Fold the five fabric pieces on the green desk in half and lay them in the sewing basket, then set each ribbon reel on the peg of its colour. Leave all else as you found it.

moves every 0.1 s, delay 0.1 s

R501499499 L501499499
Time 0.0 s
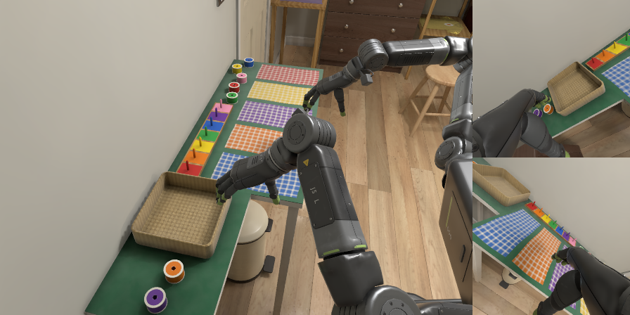C542 R570660481500600500402500520096t515488623i521606624m504606625r487607622l472604602e672612481 L505643374500600500598500481096t515512623i521394624m504394625r487393622l472396602e548626298

B502497501
B508489503
B516479506
B524468509
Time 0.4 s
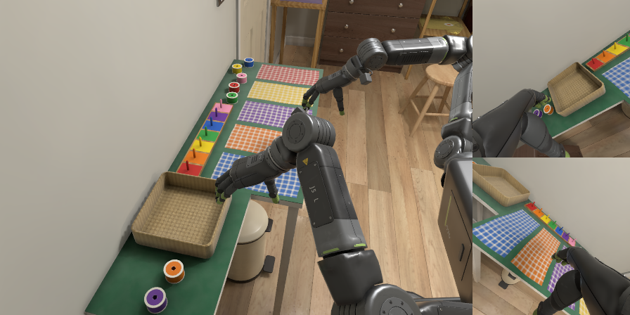C542 R567659484500600500402500519096t515488623i521606624m504606625r487607622l472604602e669612486 L504643376500600501598500482096t515512623i521394624m504394625r487393622l472396602e546626302

B530459512
R499500502 B535452514
B539448516
B540447516
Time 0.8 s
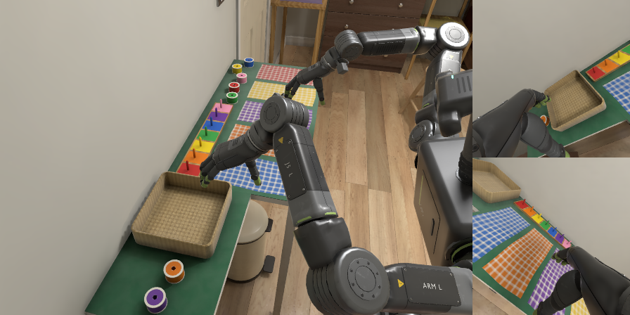C542 R552660502500600500401500515096t515488623i521606624m504606625r487607622l472604602e654612507 L493643392500600500599500485096t515512623i521394624m504394625r487393622l472396602e539626319

B540446516
B537450514
L502498497 B533455513
B527463511
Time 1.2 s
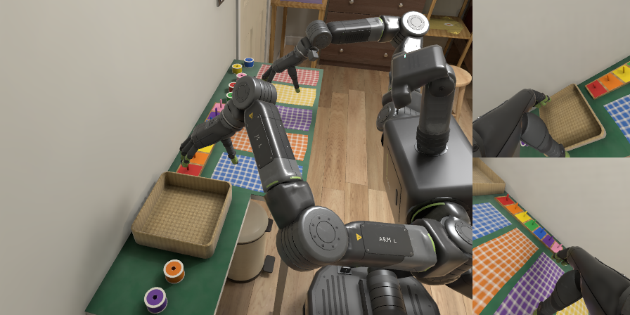C542 R534660521500600500401500511096t515488623i521606624m504606625r487607622l472604602e637612530 L480643409500600500599499490096t515512623i521394624m504394625r487393622l472396602e529626337

B520472508
B512483505
hold
hold
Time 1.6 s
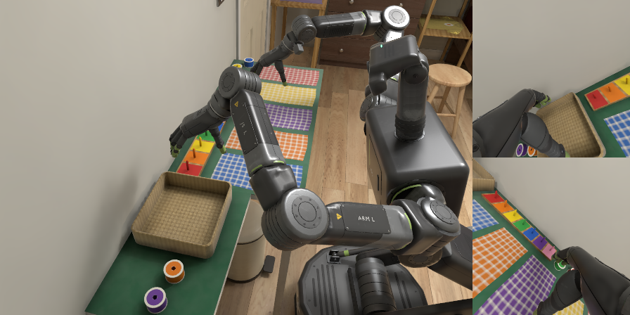C542 R527660528500600500400500509096t515488623i521606624m504606625r487607622l472604602e630611539 L475643415500600500600499491096t515512623i521394624m504394625r487393622l472396602e525626343

hold
hold
hold
hold
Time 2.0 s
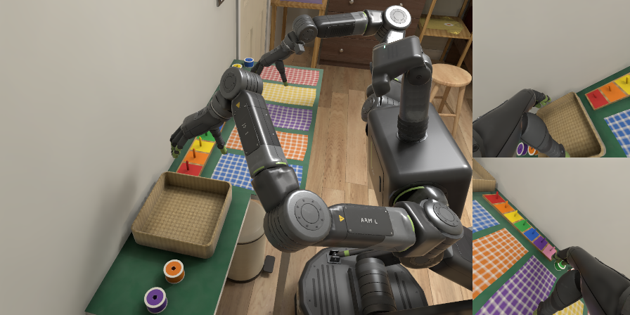C542 R528660528500600500400500509096t515488623i521606624m504606625r487607622l472604602e630612539 L475643414500600500600500491096t515512623i521394624m504394625r487393622l472396602e525626344

hold
hold
hold
hold
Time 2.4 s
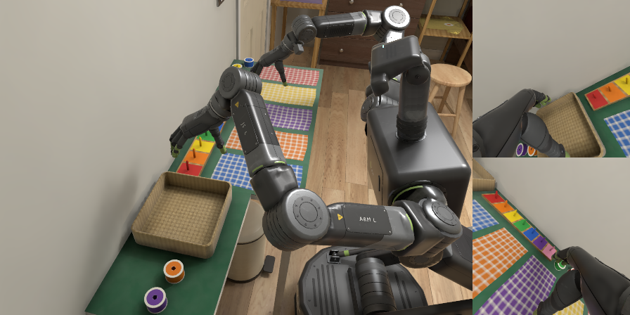C542 R528660528500600500400500509096t515488623i521606624m504606625r487607622l472604602e630612539 L475643414500600500600500491096t515512623i521394624m504394625r487393622l472396602e525626344

hold
R499500490t500504501i500497501m500496500r500496500l500497502 L504497496500501500500
R498501480500501500500t500509501i500491501m500491500r500491500l500493504 L507495491
R496503469500502500500t500511501i500489501m500488500r500488500l500491504 L510492486500502500500
R495504462500503500500t500513500i500488500m500488500r500488500l501491504 L512490484500503500500
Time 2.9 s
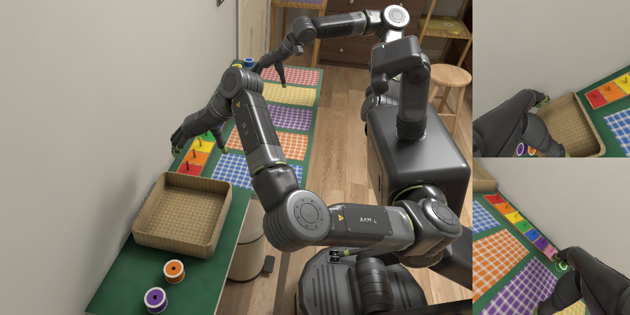C542 R527661523500600500400500510089t515495624i521598626m504600625r488600622l472599605e628609537 L476642412500600500600500491096t515512623i521394624m504394625r487393622l472396602e526626341

R494505455500503500500t500512500i500489500m500488500r500488500l501492503 L515488482500504500500
R493506451500503500500t500511501i500495501m500497500r500495500l500495502 L516488481500504500500
R493507449500503500500t500502500i500500499m500499500l500496501e472476484 L516488479500503500500
R492507449500503501500t500505500i500499500m500498500r500498500e467487492 L516488479500503500500
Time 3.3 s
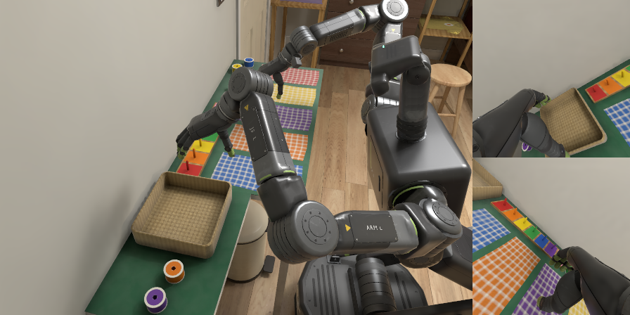C542 R524663506501600500401501514064t515509625i521588626m504589625r488588622l472590609e619598531 L482638406500600500599500485096t515512623i521394624m504394625r487393622l472396602e528625334

R492506449499504501500t501522497i500489499m500492499r500498500e462495497 L516487479500504500500
R492506449499504501500t500499500i500498500m500498500e458496495 L517487480500504500500
R493506450500503500500i500501500m500500501e454495491 L517488480500504500500
R493506449500503500500m500502500e451496487 L517488479500504500500
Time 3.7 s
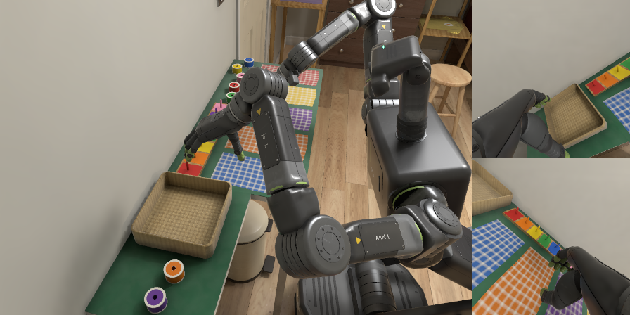C542 R521666486500600500402500519052t515517624i521583625m504585625r488586622l473588609e603595528 L488634398500600500598500481096t515512623i521394624m504394625r487393622l472396602e532625326

R492506449499503500500e450497484 L516487479500504499500
R493507449499504500500e448499480 L516487480500504499500e513494481
R493506453e451501479 L515488482500503500500e516490481
R494504458500503501500e456504480 L514489483500503500500e514492483
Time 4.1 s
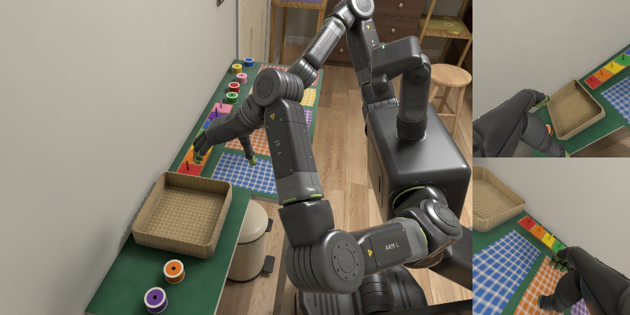C542 R518669466501600501403501524062t515509625i521585626m504586625r488586622l473588609e583594520 L494629390500600500597500475096t515512623i521394624m504394625r487393622l472396602e537622319

R495503466e464506482 L512491487
R497503475499502500500e470511490 L509493490500502500500
R498501487e482510498 L505496495
Re492506501
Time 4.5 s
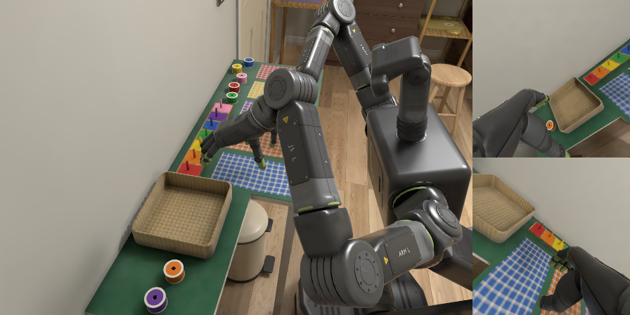C542 R516671453500600500404500527062t515509625i521585626m504586625r488586622l473588609e571597515 L498626385500600500596500472096t515512623i521394624m504394625r487393622l472396602e540622315

L502499501
hold
hold
R501499500
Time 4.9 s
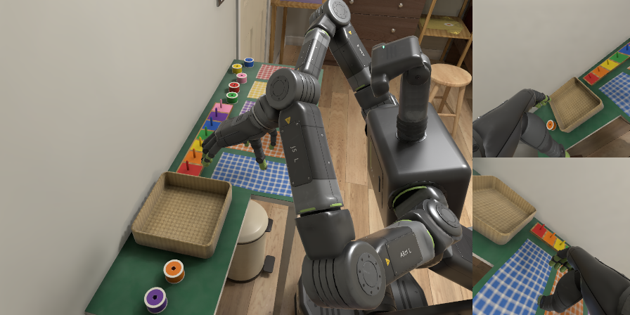C542 R516671453500600500404500527062t515509625i521585626m504586625r488586622l473588609e571598515 L498626385500600500596500472096t515512623i521394624m504394625r487393622l472396602e540622315

hold
L502498500
R502498500
hold
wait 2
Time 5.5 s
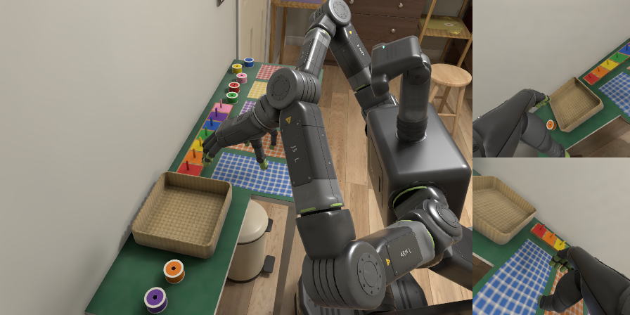C542 R516671453500600500404500527062t515509625i521585626m504586625r488586622l473588609e571597515 L498626385500600500596500472096t515512623i521394624m504394625r487393622l472396602e540622315

L507500495500502500500
L515501488500503500500
L523501480500505500500
R501499499 L529502476500507500500
L534503471500508500500
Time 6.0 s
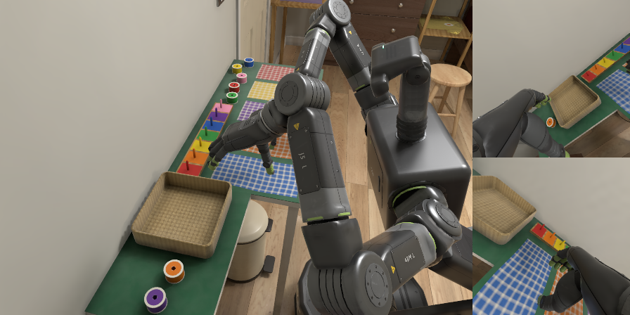C542 R516671453500600500404500527062t515509625i521585626m504586625r488586622l473588609e571597515 L504626379500600500595500467096t515512623i521394624m504394625r487393622l472396602e544625308

L536504468500509499500
L537503467500509499500
L538503467500509499500
L539503468500509500500e534514471
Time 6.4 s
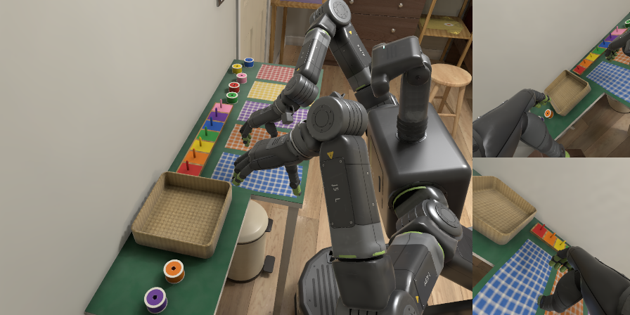C542 R516671452500600500404500526062t515509625i521585626m504586625r488586622l473588609e571597515 L519628367500600500590500456096t515512623i521394624m504394625r487393622l472396602e554631295

L538503468500509500500
L536503470500509500500
L532503473499508499500
L526502479499506499500
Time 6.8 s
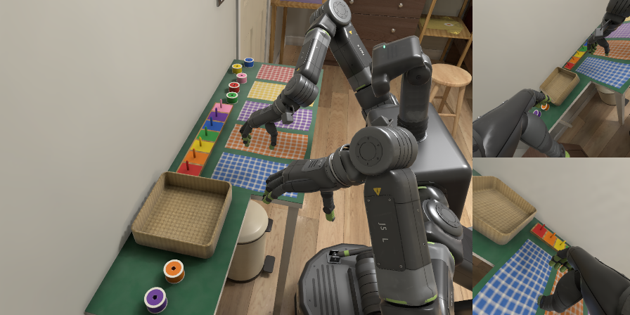C542 R516671452500600500404500526062t515509625i521585626m504586625r488586622l473588609e571597515 L532630356499600501585501447096t515512623i521394624m504394625r487393622l472396602e565636287

L520501484500505499500
L512500491
hold
hold
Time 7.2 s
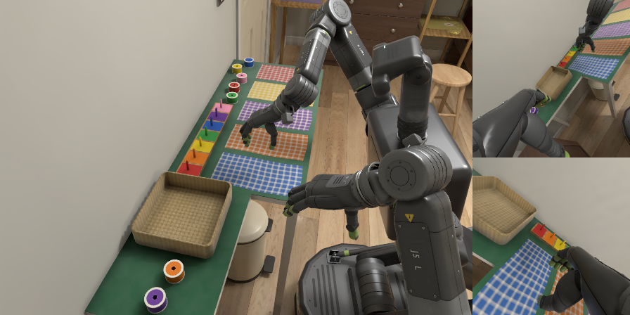C542 R516671452500600500404500527062t515509625i521585626m504586625r488586622l473588609e571597515 L540631348500600501581501441096t515512623i521394624m504394625r487393622l472396602e574640283

hold
hold
hold
hold
L501498502
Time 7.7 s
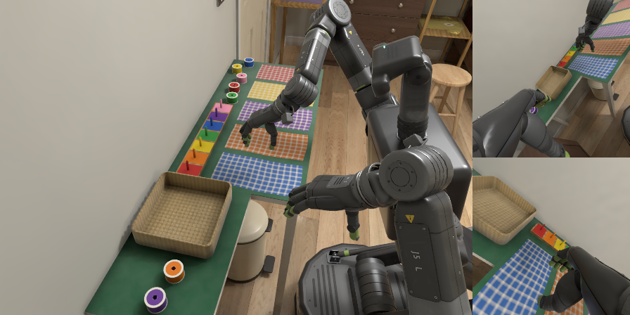C542 R516671452500600500404500527062t515509625i521585626m504586625r488586622l473588609e571597515 L540631348500600501581500441096t515512623i521394624m504394625r487393622l472396602e573640283

hold
hold
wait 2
R501499502
R501499505500501500500
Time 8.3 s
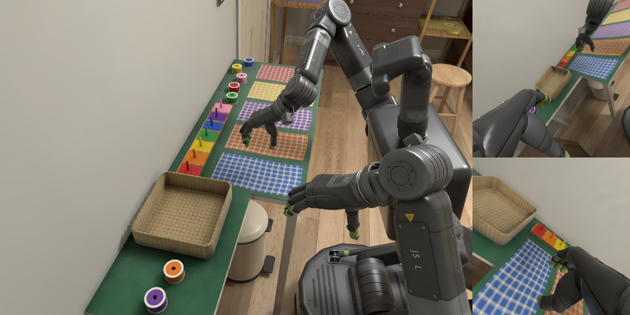C542 R516671452500600500404500527062t515509625i521585626m504586625r488586622l473588609e571597515 L540631349500600501581500441096t515512623i521394624m504394625r487393622l472396602e573639283

R501498509500503500500
R501497513500504500500e508498504
R501497516499505500500e512496505
R501497520499506501500e516495506
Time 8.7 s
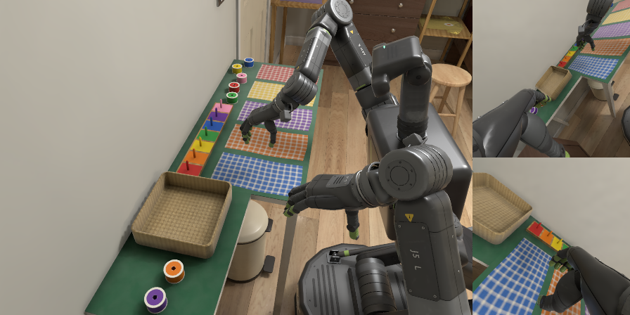C542 R516670457501600500405501531062t515509625i521585626m504586625r488586622l473588609e574597517 L539631349500600501581500441096t515512623i521394624m504394625r487393622l472396602e573639283

R502496525498508501500e519495508
R503495529498509500500e522495509
R504495531497511500500e524495510
R505496533496512500500e526497510
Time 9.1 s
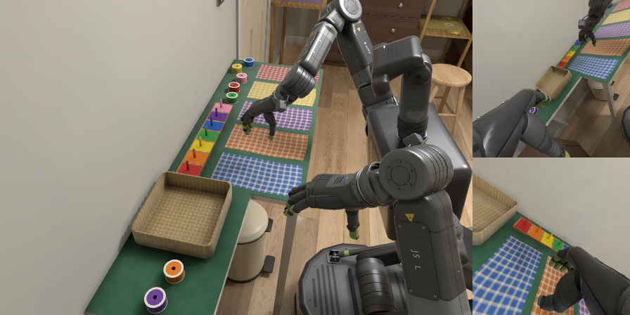C542 R516669467500600496409501542062t515509625i521585626m504586625r488586622l473588609e582595521 L540631349500600501581500441096t515512623i521394624m504394625r487393622l472396602e573639283

R507495536495513500500e530498512
R509495537493513500500e533499513
R511496537492513500500e534502514
R513498536490514500500e536504514
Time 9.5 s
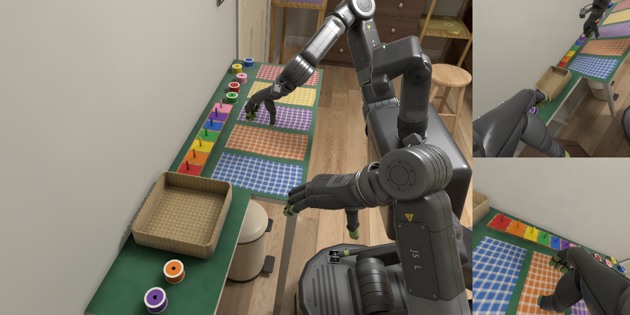C542 R519667481499599487418506557062t515509625i521585626m504586625r488586622l473588609e595595526 L540630349500600501581500441096t515512623i521394624m504394625r487393622l472396602e573639283

R514500535489515500500e536508515
R516501532487515501500e537510514
R517503529485514501500e537514515
R517505525483514501500e537518515
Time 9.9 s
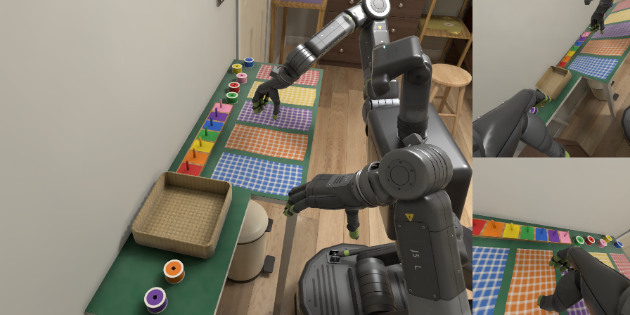C542 R525668493494595470431517570062t515509625i521585626m504586625r488586622l473588609e610599533 L540630349500600501581500441096t515512623i521394624m504394625r487393622l472396602e573639283

R517507522482513501500e535523516
R516509518481512501500e533529517
R514510514481511502500 L501499500
R511513509481509501500e523542520
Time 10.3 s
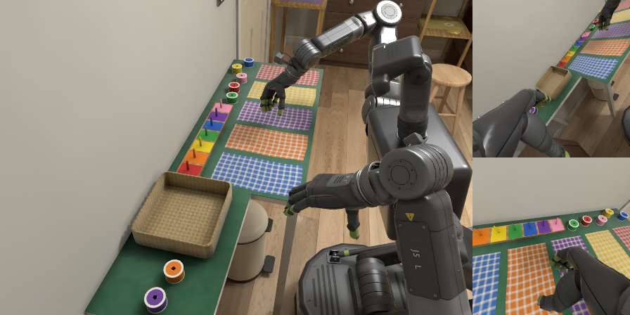C542 R530671500485584448443536574062t515509625i521585626m504586625r488586622l473588609e623611540 L540631349500600501581500441096t515512623i521394624m504394625r487393622l472396602e573640283

R507514504483505501500e515548521
R502515499485502501500e506555522
R498515493488499501500e497556520
R493516486490495500500e483556517
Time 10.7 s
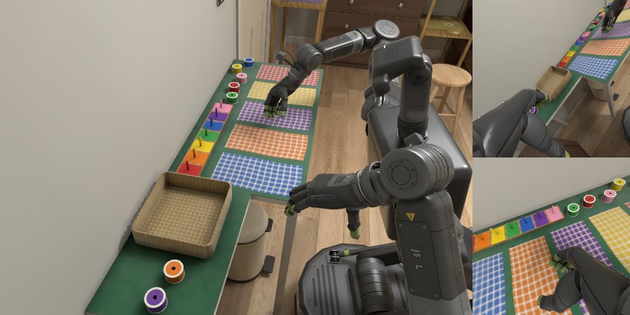C542 R531677499481570432445550567062t515509625i521585626m504586625r488586622l473588609e627632548 L540630349500600501581500441096t515512623i521394624m504394625r487393622l472396602e573639283

R490515480493492499500e473555514
R487513473496489499500e462552510
R485510467499487500500e455547506
R484507463501486500500e449538501
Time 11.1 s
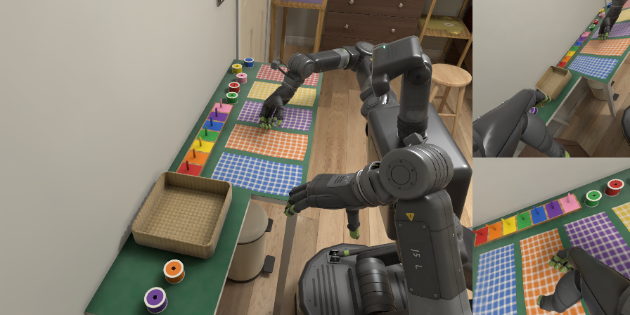C542 R527682489492566425437555555062t515509625i521585626m504586625r488586622l473588609e613652552 L540631349500600500581500441096t515512623i521394624m504394625r487393622l472396602e573639283

R485503459503485501500e445527496
R486501457506484501500e442518492
R487497457509484502500e441509488
R489496459511485503500e443500484
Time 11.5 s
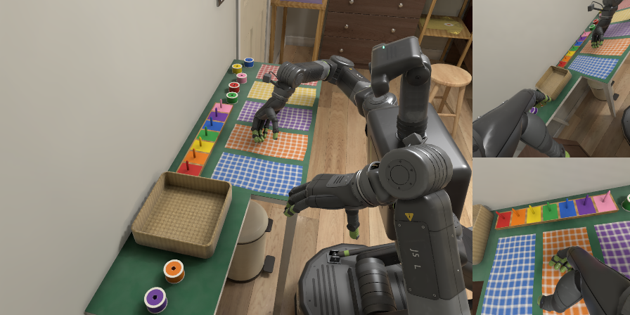C542 R522683472507571430426551544062t515509625i521585626m504586625r488586622l473588609e591660549 L540630349500600500581500441096t515512623i521394624m504394625r487393622l472396602e573639283

R491495461513485504500e445494481
R492492464515486505500e449486479
R494491467516487505500e452481476
R495491470517488506500e457477475
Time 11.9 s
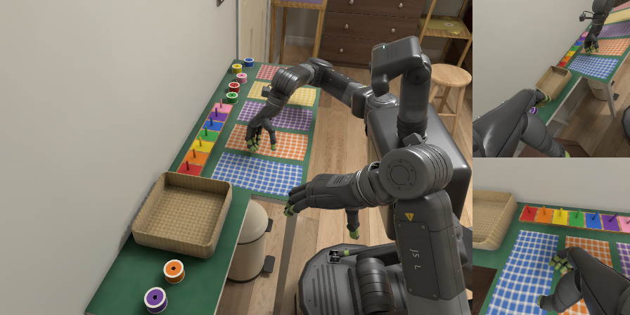C542 R519682460514582445416540538062t515509625i521585626m504586625r488586622l473588609e574658543 L540631349500600500581500441096t515512623i521394624m504394625r487393622l472396602e573640283

R496491474517489506500e463475476
R496490478517491507500e468472475
R497490482516492507500e473472475
R497490485516493507500e477473475
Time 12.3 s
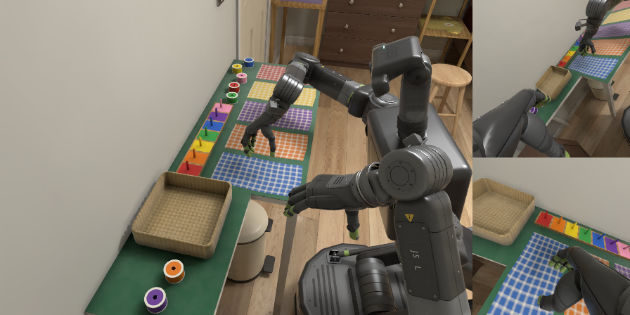C542 R516678450512595470408522532062t515509625i521585626m504586625r488586622l473588609e556645531 L540631349500600501581500441096t515512623i521394624m504394625r487393622l472396602e573640283

R498491488515494506500e482474478
R498490490513496506500e486475479
R499491492512496506500e489479483
R499492494510497506500e491483484
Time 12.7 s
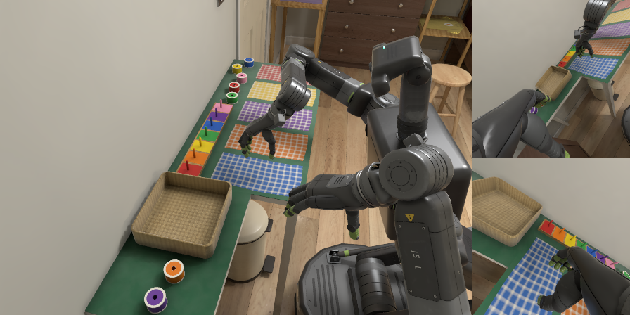C542 R515676447506599488405510529062t515509625i521585626m504586625r488586622l473588609e551637524 L540631349500600501581500441096t515512623i521394624m504394625r487393622l472396602e573639283

R499494496508498505500e494485487
R500495498506499503500e496488489
R500496499504499502500e498492494
hold
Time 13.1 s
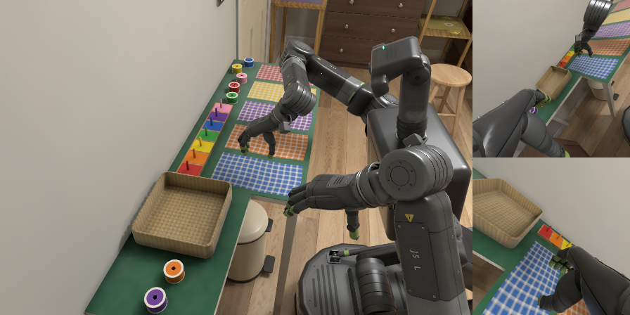C542 R514674445501600499404501527062t515509625i521585626m504586625r488586622l473588609e548630518 L540631349500600501581500441096t515512623i521394624m504394625r487393622l472396602e573639283

R501498500501500501500
R501499500
hold
hold
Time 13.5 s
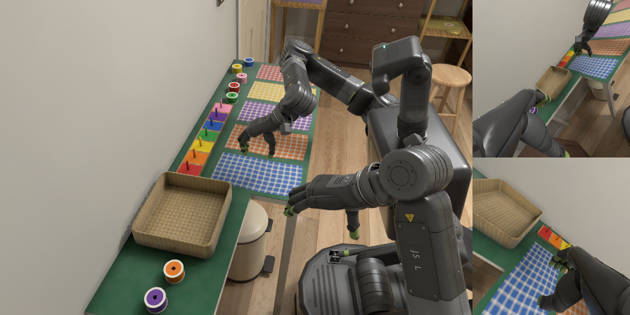C542 R514673445500600500404500527062t515509625i521585626m504586625r488586622l473588609e548630517 L540631349500600501581500441096t515512623i521394624m504394625r487393622l472396602e573639283

hold
hold
R501499502
hold
R502499502
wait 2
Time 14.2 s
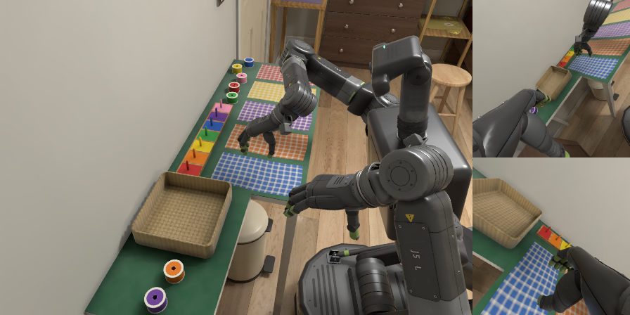C542 R514673446500600500404500527062t515509625i521585626m504586625r488586622l473588609e548630518 L540631349500600501581500441096t515512623i521394624m504394625r487393622l472396602e573639283

hold
R501503501t500504500i500496500m500496501r500496500l500495500
R501509501m500495501r500495500
R501515501t500504500i500496500m500495500r500495500l500495500
R501519500t500504500i500495500m500495500r500495500l500496500
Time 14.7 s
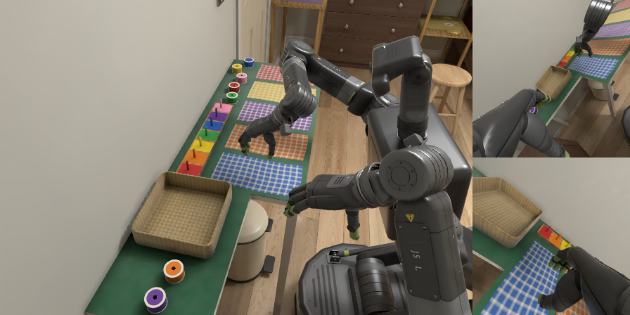C542 R514676446500600500404500527055t515512625i521582626m504582626r488582622l473583609e548632518 L540631349500600501581500441096t515512623i521394624m504394625r487393622l472396602e573639283

R500522500
R501525500t500500499i500499500m500499500
R501524501500499500500t500510498i500495499m500497499
R501522501t500501500i500499500m500499500
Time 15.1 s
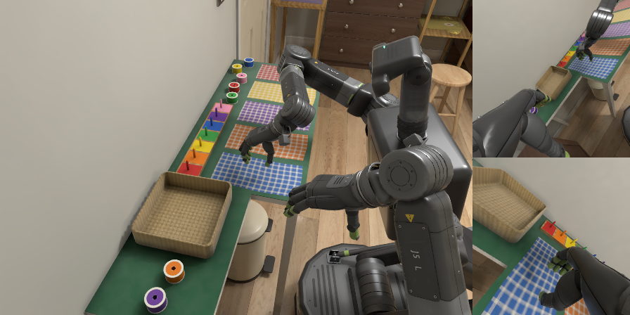C542 R514685445500600500404500527048t515515624i521578626m504578626r488578622l473580609e546637518 L540631349500600501581500441096t515512623i521394624m504394625r487393622l472396602e573639283

R501517501
R501513501t500497501i500502500m500501500e499504500
R501508501
R501505501
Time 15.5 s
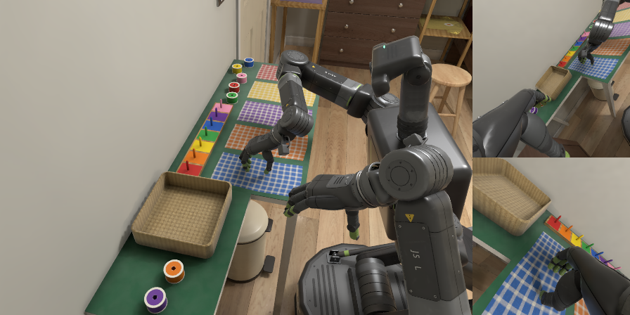C542 R514692445500600500403500526046t515516625i521577625m504577625r488578622l473580609e546639518 L540631349500600501581500441096t515512623i521394624m504394625r487393622l472396602e573640283

R501503500
R501503500
R501504501
hold
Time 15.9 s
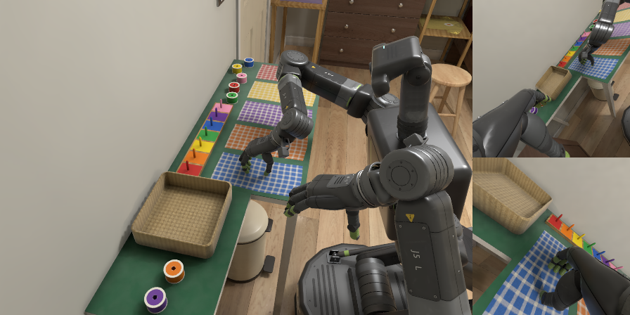C542 R514693445500600500403500526046t515517624i521577625m504577625r488578622l473580609e546640518 L540631349500600501581500441096t515512623i521394624m504394625r487393622l472396602e573639283

hold
Rt500503500i500498500m500498500r500497500l500497500
R501503501500500500500t500505500i500496500m500496500r500495500l500495500
Ri500496500r500495500l500495500
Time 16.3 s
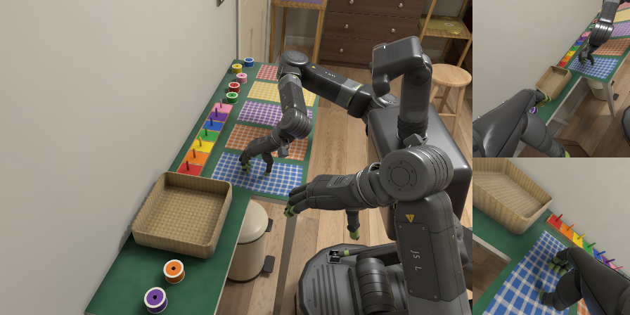C542 R514693445500600500403500526044t514517624i521576625m504576625r488575622l472577609e546640518 L540631349500600501581500441096t515512623i521394624m504394625r487393622l472396602e573640283

Ri500496500m500496500r500495500l500495500
Rt501506500i500496500m500496500r500495500l500495500
Ri500496500m500496500r500495500l500495500
Rt501501500i500495500m500496500r500495500l500495500
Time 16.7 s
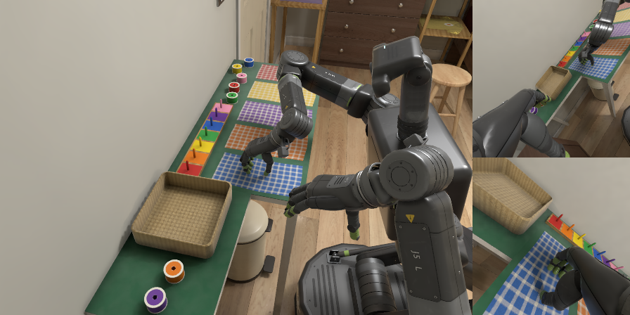C542 R514693445500600500403501526040t514517625i521572625m504572625r488570622l472571609e546640518 L540631348500600501581500441096t515512623i521394624m504394625r487393622l472396602e573640283

Ri500495500m500496500r500495500l500495500
Ri500495500m500496500r500495500l500495500
Ri500494500m500496501r500495500l500495500
Ri500494500m500496501r500495500l500495500
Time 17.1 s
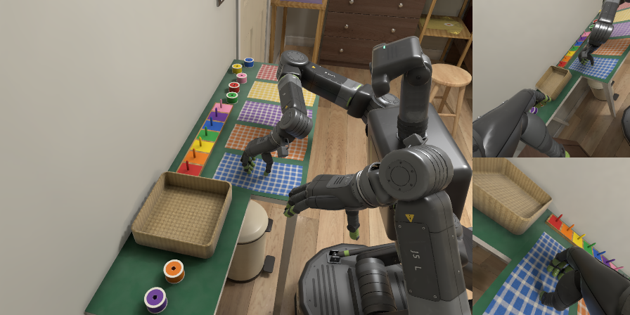C542 R514693445500600500404500526037t514516625i521569626m504566625r488562622l472564609e546640518 L540631349500600501581500441096t515512623i521394624m504394625r487393622l472396602e573640283

Ri500493500m500495500r500495500l500495500
Ri500492499m500494499r500494500l500495500
Ri500491499m500494500r500494500l500495500
Ri500490499m500495500r500494500l500495500
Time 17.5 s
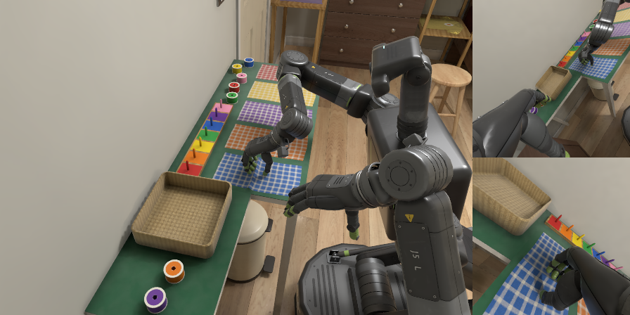C542 R514693445499600500404499526030t515517625i521565626m504559625r488555622l472557609e546640518 L540631349500600501581500441096t515512623i521394624m504394625r487393622l472396602e573640283

Ri500492499m500495500r500494500l501495500
Ri500496499m500494500r500494500l501494500
Ri500497499m500495500l500495500
Rm500495500r500497499
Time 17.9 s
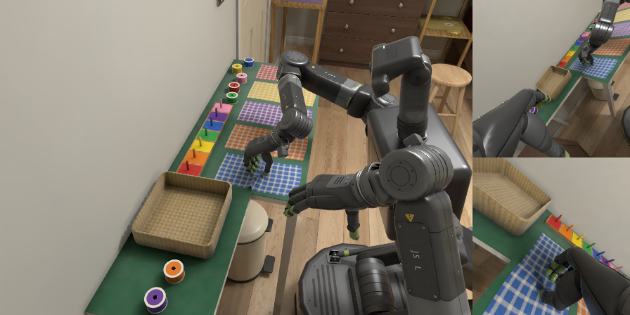C542 R514693445499600500404499526024t515518625i521560626m504553626r488548622l472551609e546640518 L540631349500600501581500441096t515512623i521394624m504394625r487393622l472396602e573640283

Rm500494500
Rt500504500m500497500r500501500
Rt501524495i499489496m500496497l501501500
Rt504541486i499481492m501492494r500501500
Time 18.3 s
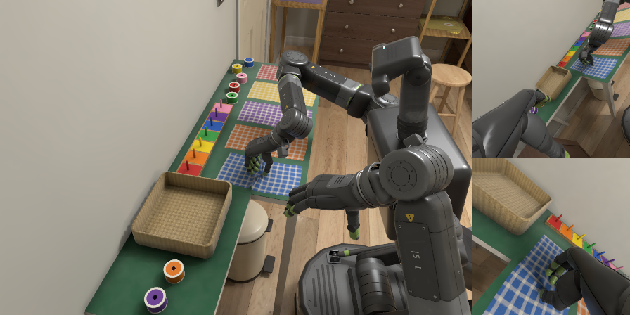C542 R514693445500600500403500526015t515522624i521556625m504548625r488548622l472550609e546640518 L540631349500600501581500441096t515512623i521394624m504394625r487393622l472396602e573640283

Rt506550477i498476489m501489493r500499500l501500500
Rt505535482m501489495l500499500
Rt505534481i498482491
Rt505535480i497480490m501488494
